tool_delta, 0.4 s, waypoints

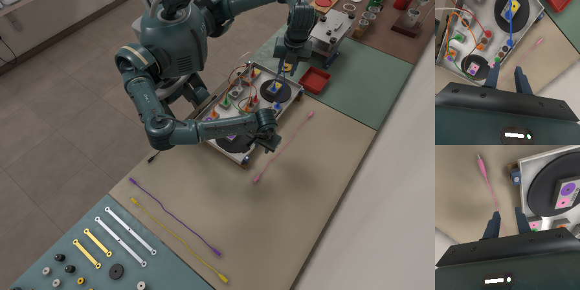R 162 819 484, 12 98 15, -80 0 60, 32. L 238 639 687, 3 100 7, 97 -1 -24, 32. Base. Camera 924, 0 86 52, 100 0 0

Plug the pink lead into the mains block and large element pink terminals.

R540483506501530505500 L528583566492546527500 B500500500
